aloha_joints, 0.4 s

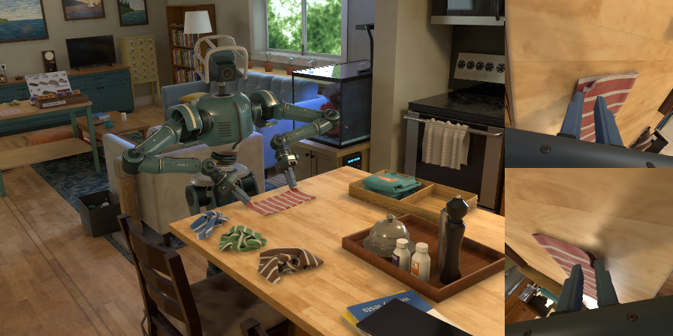R joints 57 69 -87 138 29 -41 -13, 382 -134 29, 54 50 -68, -78 -1 -62, 16. L joints 77 45 -107 141 24 -82 14, 374 118 31, 62 -12 -78, 78 2 62, 16. Torso joints 457. Base. Camera 1977 -1176 843, -78 53 -33, 57 82 -5
[1.349, 0.794, -1.863, 2.465, 0.427, -1.436, 0.242, 0.14, 0.992, 1.203, -1.526, 2.404, 0.507, -0.712, -0.234, 0.14, 0.457, 0.000, 0.000, 0.000]

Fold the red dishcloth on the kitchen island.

[1.382, 0.809, -1.823, 2.509, 0.545, -1.456, 0.229, 0.14, 1.056, 1.225, -1.513, 2.471, 0.643, -0.812, -0.254, 0.14, 0.457, 0.000, 0.000, 0.000]
